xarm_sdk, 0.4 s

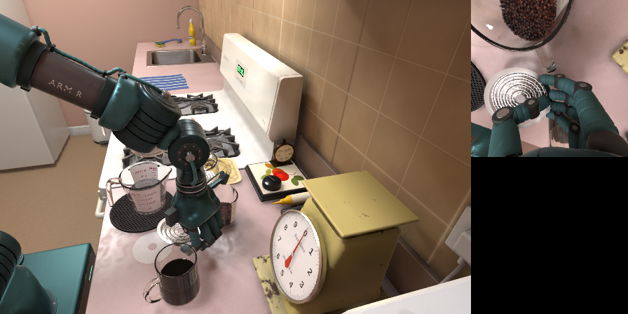R 446 -1 958, 0 -1 -100, 62 -78 1, 0, tips 0 -9 127, 35 -6 137, 12 7 129, -12 9 129, -35 -6 137. Camera 420 -440 1460, 21 81 -54, 97 -25 0
arm.set_servo_cartesian([446.3, -1.0, 958.0, 179.3, 0.5, 38.3])
arm.set_gripper_position(0)
arm.move_thumb(0.0, -8.6, 126.9)
arm.move_index(34.5, -6.1, 136.7)
arm.move_middle(11.5, 7.2, 129.1)
arm.move_ring(-11.5, 8.8, 129.5)
arm.move_little(-34.5, -5.7, 137.2)

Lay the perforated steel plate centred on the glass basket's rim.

arm.set_servo_cartesian([444.9, -1.3, 988.7, 178.3, 0.6, 38.2])
arm.move_thumb(0.0, -5.6, 125.2)
arm.move_index(34.5, -12.1, 131.8)
arm.move_middle(11.5, 7.4, 129.2)
arm.move_ring(-11.5, 6.5, 128.5)
arm.move_little(-34.5, -10.5, 133.4)
